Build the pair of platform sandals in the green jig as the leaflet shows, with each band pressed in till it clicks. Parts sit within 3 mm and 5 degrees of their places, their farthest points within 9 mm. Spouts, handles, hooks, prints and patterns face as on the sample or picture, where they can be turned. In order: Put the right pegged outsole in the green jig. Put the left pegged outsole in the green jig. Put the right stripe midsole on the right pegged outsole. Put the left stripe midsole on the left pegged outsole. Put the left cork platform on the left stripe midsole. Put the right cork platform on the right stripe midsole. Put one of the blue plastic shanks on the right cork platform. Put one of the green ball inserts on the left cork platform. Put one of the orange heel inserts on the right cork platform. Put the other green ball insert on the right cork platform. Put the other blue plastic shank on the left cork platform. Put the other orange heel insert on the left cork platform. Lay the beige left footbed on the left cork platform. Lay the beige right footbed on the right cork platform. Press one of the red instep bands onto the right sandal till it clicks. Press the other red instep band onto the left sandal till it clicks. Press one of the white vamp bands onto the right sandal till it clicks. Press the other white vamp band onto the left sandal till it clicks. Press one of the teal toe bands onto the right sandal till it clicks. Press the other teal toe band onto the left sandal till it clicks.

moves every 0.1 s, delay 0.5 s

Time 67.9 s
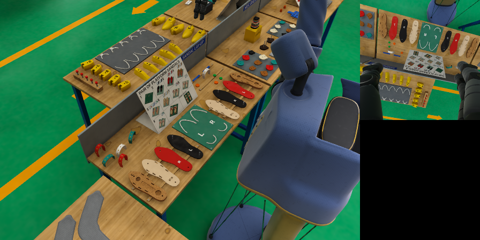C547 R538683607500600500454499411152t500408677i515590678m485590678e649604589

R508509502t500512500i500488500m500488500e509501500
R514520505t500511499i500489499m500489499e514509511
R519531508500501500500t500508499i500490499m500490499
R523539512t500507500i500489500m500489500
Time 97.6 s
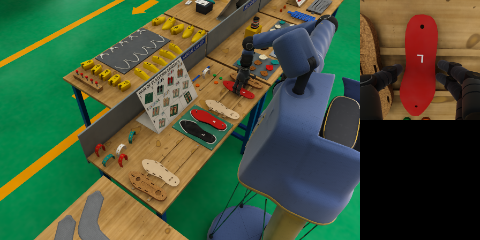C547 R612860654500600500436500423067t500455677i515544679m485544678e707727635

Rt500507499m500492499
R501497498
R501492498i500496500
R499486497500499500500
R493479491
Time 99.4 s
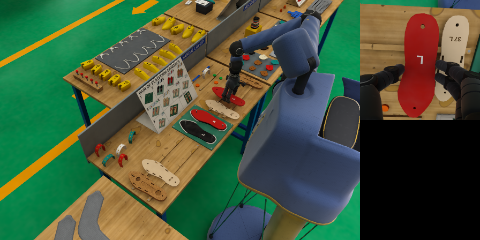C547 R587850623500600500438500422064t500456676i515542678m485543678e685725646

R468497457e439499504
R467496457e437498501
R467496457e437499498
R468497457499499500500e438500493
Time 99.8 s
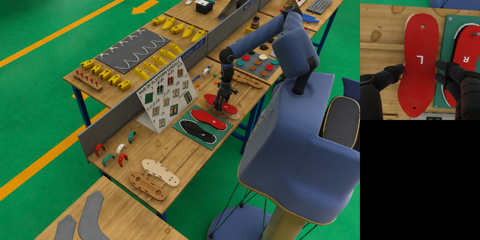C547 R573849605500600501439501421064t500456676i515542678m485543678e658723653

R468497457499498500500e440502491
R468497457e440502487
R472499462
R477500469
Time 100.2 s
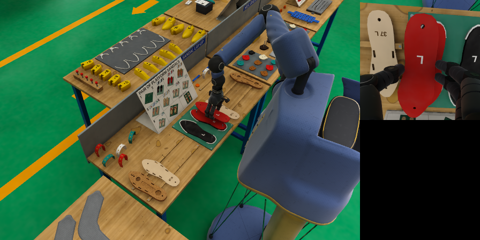C547 R558848586501600500440500420064t500456676i515542678m485543678e628722655

R487504480500499501500
R495507491
R499505497
hold
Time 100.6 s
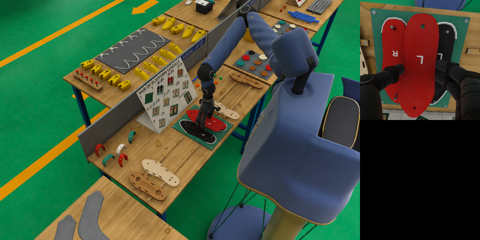C547 R543848567501600499441500419064t500456676i515542678m485543678e597722650

hold
hold
R500502498501500500500t500513498i500491499m500488499
R500505498502500501500t500522495i500485497m500482497
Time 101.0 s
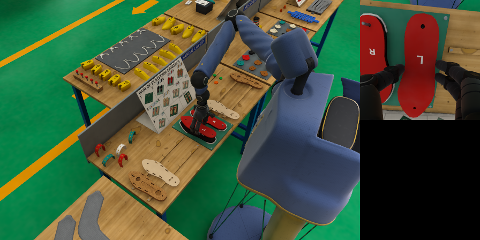C547 R536850558500600500441500419064t500456676i515542678m485543678e584725646

R500506499t500526494i500482496m500479496
R501507499t500526494i500481496m500478496
R501511499
R501515499e501509499
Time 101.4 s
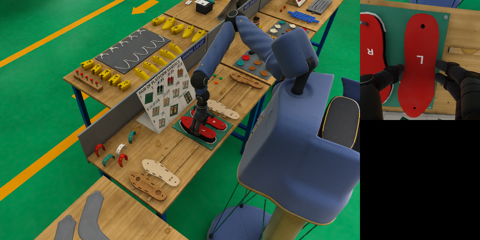C547 R536850558500600499442500419064t500456676i515542678m485543678e584725646

R501517499
R500512498
hold
Rt500520496i500486498m500484498
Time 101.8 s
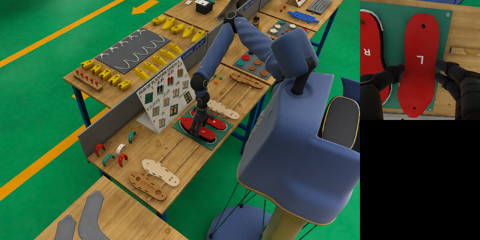C547 R536853558499600501442500419062t500457676i515541678m485543678e582728645

R500500499t500507499i500495499m500495499
R500498499t500499500i500501500m500501500
Rt500498500i500502500m500502500
Rt500497500i500503500m500503500
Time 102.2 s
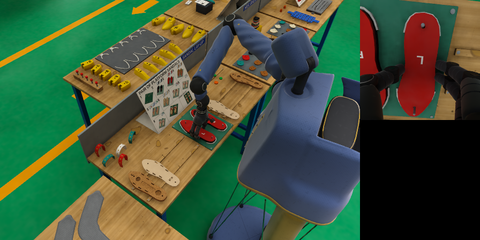C547 R536859558500600501442501419062t500457676i515540678m485543678e582731645

Rt500496500i500504500m500504500
Rt500495500i500506500m500505500
Rm500503500
R501497498t500498500m500501500
R501493498
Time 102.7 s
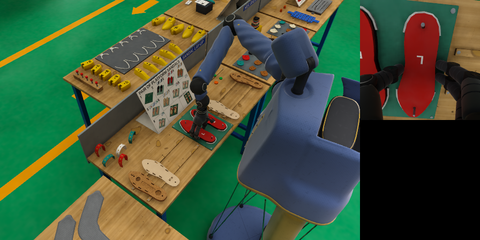C547 R536859558499600501442500419066t500455676i515542678m485545678e582731645

R499487497
R494480490
R488476479
R480481467e461489482
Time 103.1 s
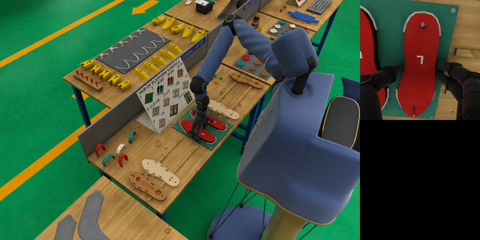C547 R536859558499600501442500419076t500450676i515548678m485549678e582731645

R473489459e450494474
R470494455e448498470
R472496454
R472496454
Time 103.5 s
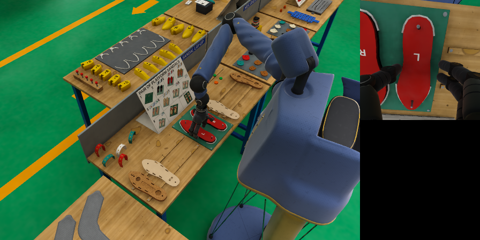C547 R534853555499600501442500419076t500450676i515548678m485549678e580728644

R472496454
R471496455e453480458
R471496455e456478457
R471495454e464494461
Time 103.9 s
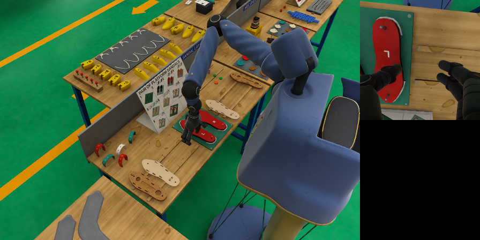C547 R522848537499600501442501419076t500450676i515548678m485549678e558725633

R472497454499499500500e470503464
R471496455e472503464
R471497456e473502462
R470496455e472488456
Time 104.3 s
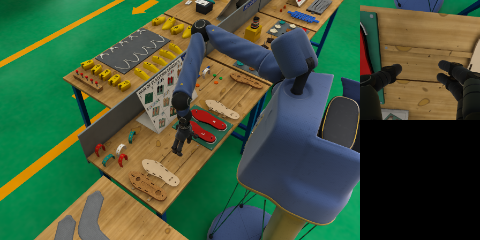C547 R509847518499600501442501419076t500450676i515548678m485549678e536722615

R471496454e473480453
R471496453e477491456
R471496455e481501460
R472497456499500500500e483503460
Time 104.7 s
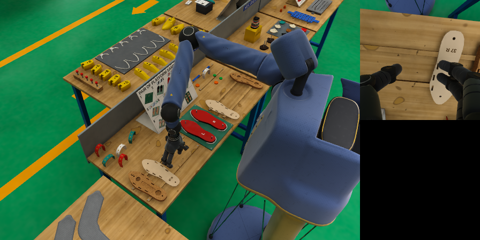C547 R496846498500600501442501418076t500450676i515548678m485549678e520721596

R473497458e485503461
R478500464e488505466
R484505473
R492508486
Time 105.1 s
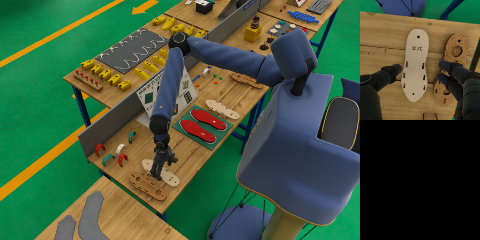C547 R483845477500600501442501418076t500450676i515548678m485549678e508715575

R498510496
R500505500
R501501500
hold
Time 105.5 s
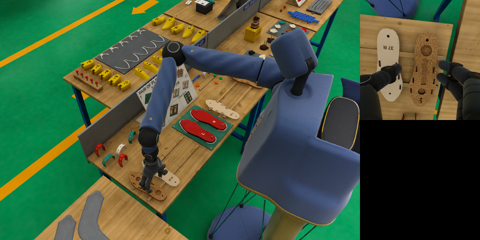C547 R472845461501600500442501418076t500450676i515549678m485549678e501716557

hold
hold
hold
R501499500
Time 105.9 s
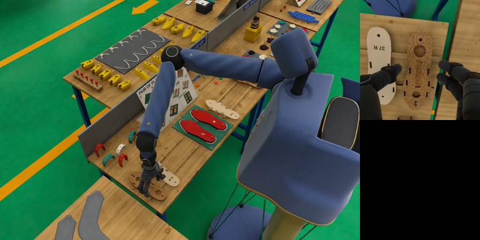C547 R470848459500600500442500418076t500450676i515549678m485549678e500719553

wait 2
R501500499
hold
R501499499
R501502499
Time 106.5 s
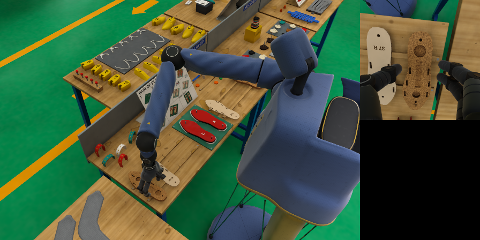C547 R470848459500600500442500418076t500450676i515549678m485549678e500719554

R501508499
R502514499
R502517499
R501517499t500509500i500492500m500492500
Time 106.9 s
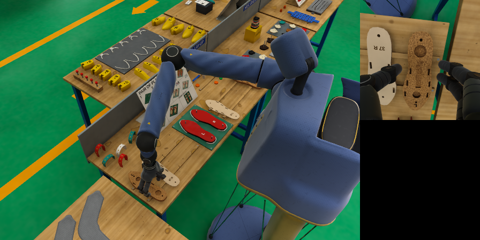C547 R470848459500600500442500418076t500450676i515549678m485549678e500720554

R501514499t500512500i500488500m500488500
R501509499t500512500i500488500m500488500
Rt500502500i500498500m500498500
R501501500t500513497i500493499m500491498
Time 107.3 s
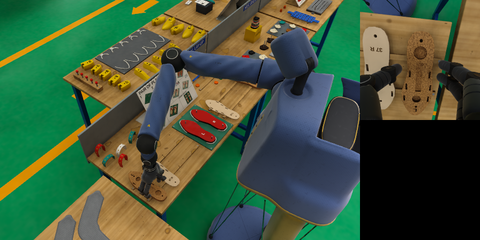C547 R471853459500600500442500418076t500450676i515549678m485549678e500722553

Rt500524494i500484497m500482496
Rt500529491i500479495m500477494
Rt500528492m500477495
Rt500530492i500477495m500475495
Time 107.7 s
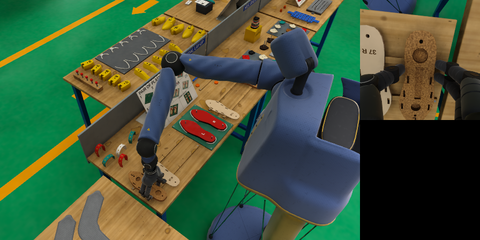C547 R471858459500600500442500418062t500457677i515540678m485542678e499727553

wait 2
R500494499
R501487501
R506479507
R513475515
R521480527
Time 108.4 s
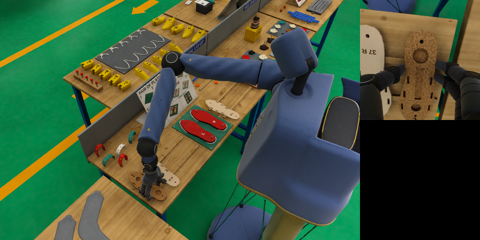C547 R471858459500600500442500418059t500459676i515540678m485542678e500727553

R528488537
R531493541e518493544
R532496542e519494541
R532497541501501499500e520496541
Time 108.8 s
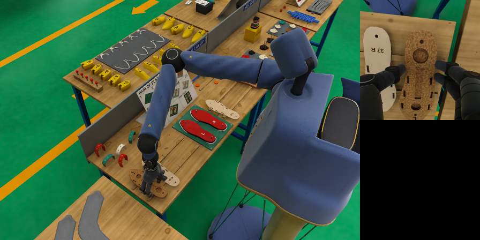C547 R472852461500600500442500419059t500459676i515540678m485542678e500724555

R531496541e522495541
R532499541e525497543
R532497541e528497544
R532496541500501499500e530497542
